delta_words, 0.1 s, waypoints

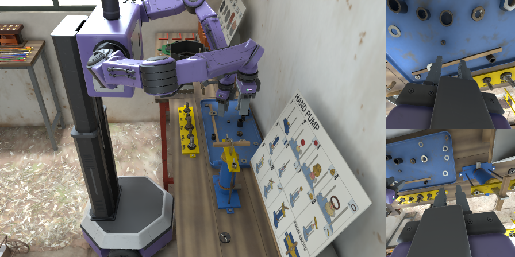R 188 658 955, 0 100 0, 9 0 -100, 24. L 153 855 1219, -1 100 0, -42 -1 -91, 38. Base. Camera 931, 1 62 79, 100 -2 0

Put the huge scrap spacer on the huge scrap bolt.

R down 1 ccw 1 L right 66 down 8 near 11 tipaway 0 B500500500
